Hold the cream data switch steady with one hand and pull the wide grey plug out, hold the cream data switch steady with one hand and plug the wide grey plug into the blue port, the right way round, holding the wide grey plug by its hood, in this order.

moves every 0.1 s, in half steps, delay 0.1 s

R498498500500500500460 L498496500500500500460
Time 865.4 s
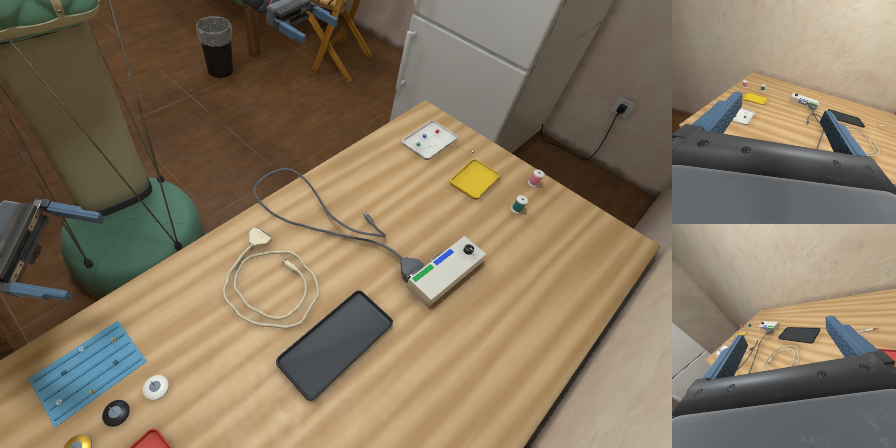C551 R420635340599507489487523403110e274686413 L502634510577507437437498423110e387652645

R507496503498500500460 L501496494503502504500
R519496507494498501460 L507496483507504507500
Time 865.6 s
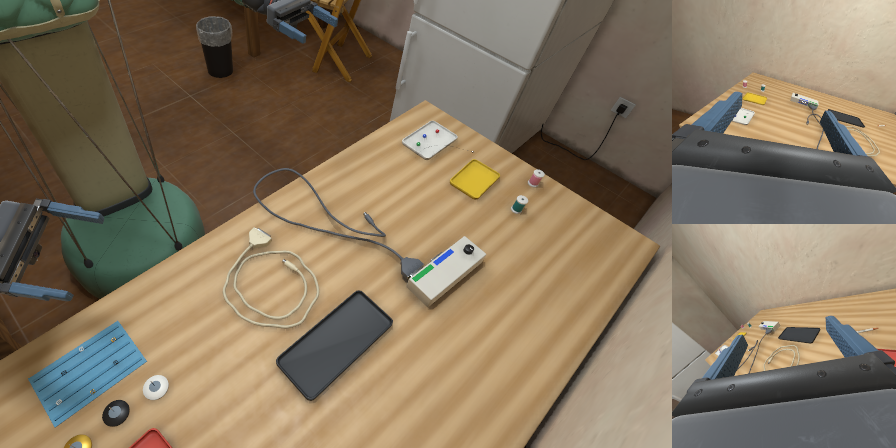C551 R421635340599507489487523403102e274686413 L502634510577507437437498423110e387652645

R547494513490494502460 L522494460514506512500e608478504
R576494520483492505460 L538494435519508517500e642492479
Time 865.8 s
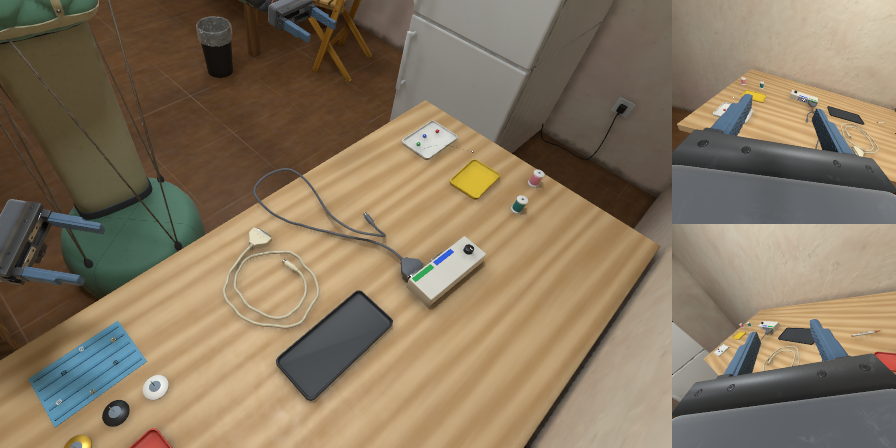C551 R424634341599507490488520403060e276686412 L504634507576512436435499424073e393649647

R595490523479490506460 L545492420522510521500e673484465
R597490524479490506470 L543490418524510522500e687456467
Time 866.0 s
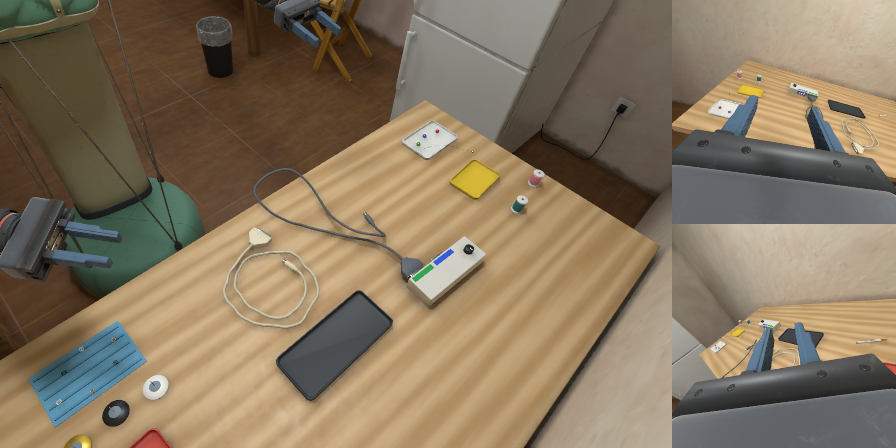C551 R433634344599509492491513401020e281684409 L508634499573521435433500426070e407649645

R593490525479490506500 L539490419524510522500e693428466
R590490528478490504500 L536490421522510521500e684412459
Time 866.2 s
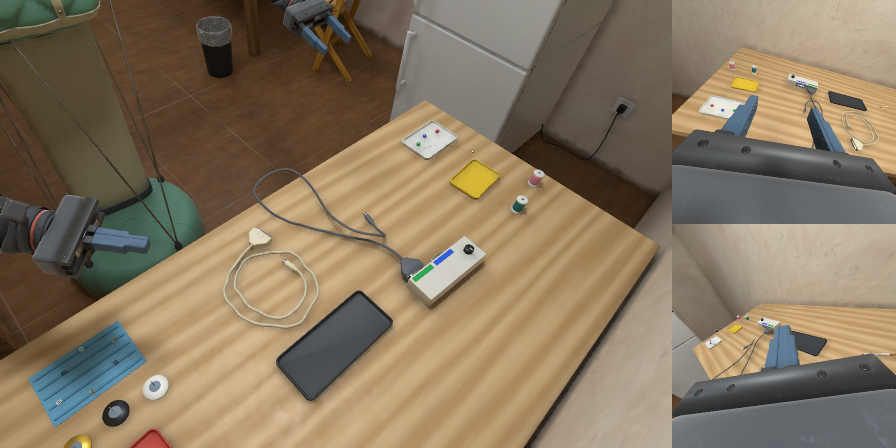C551 R444633346599510495495506400000e289683405 L514633490568533434430500428070e426645641

R589490526478490504500 L533488419522510521500e678404450
R593490525477490506500 L535490417521510519500e670398437
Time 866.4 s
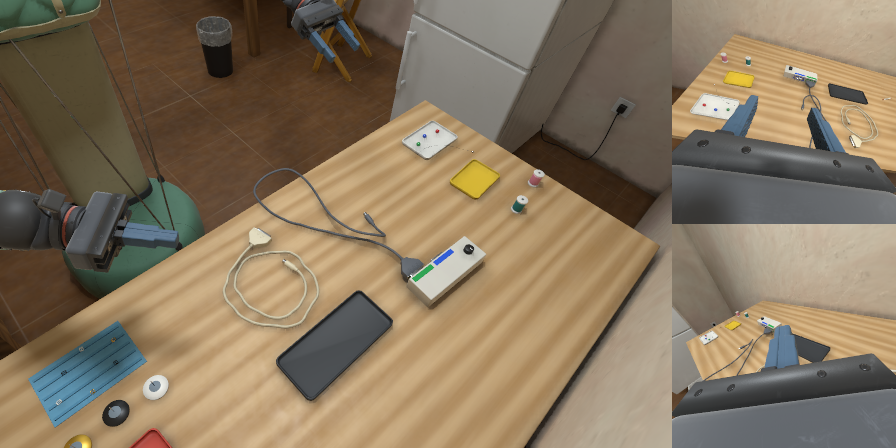C551 R454633349599512498499497400000e296680402 L518633482563543435428500431070e444637638

R591490523479492506500 L533490419519508517500e651400432
R579492521483492505500 L529492430512506514500e617418436
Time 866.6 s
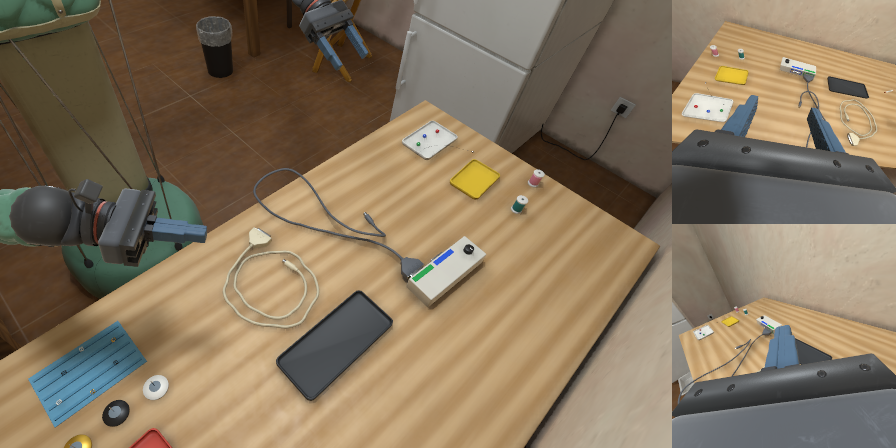C551 R465632351599514501502489401000e303677399 L522632473558552437426501433070e461627631

R568492521484492503500 L524492439510506509500e595422440
R562488518484492503500 L521492444507504505500e580432444
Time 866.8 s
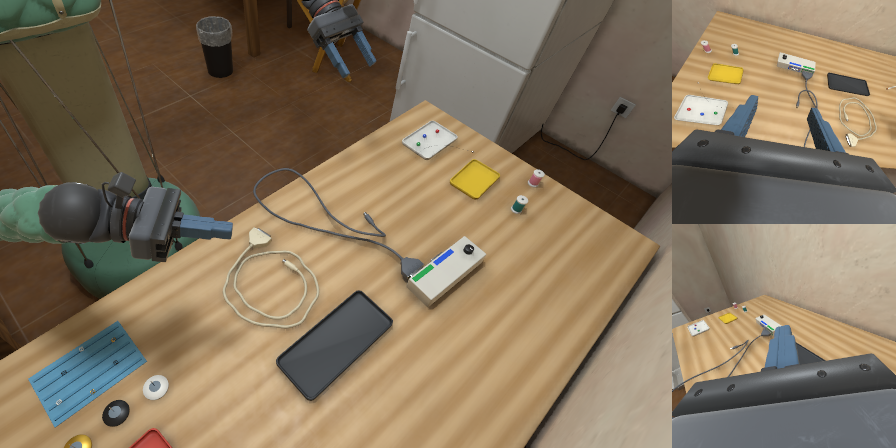C551 R473632353599516503505483402000e310675397 L525632466554557438425500434070e474618625

R558492517486494502500 L520490448505502503500e561464441
R553494514487494504500 L518494452503502504500e539508441
